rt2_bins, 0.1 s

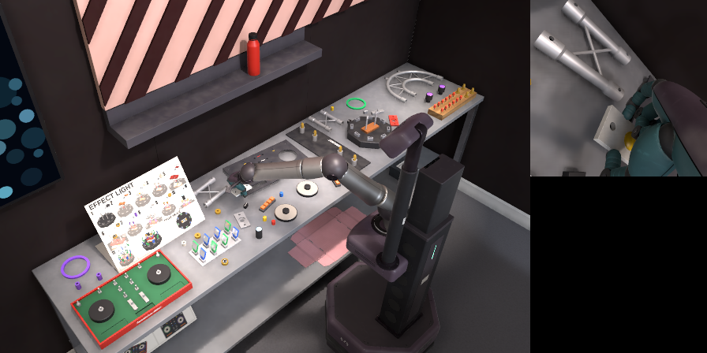R 609 355 53, 1 -20 -98, 100 1 1, 24, tips 17 20 106, 16 74 107, 7 44 67, -10 40 59, -21 40 53. Base. Camera -693 1316 1588, 57 -48 -67, -66 -76 -1

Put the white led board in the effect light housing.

0 126 106 135 128 128 126 231 128 128 128 128 128 128 128 128 128 128 128 128 128 128 128 128 128 128
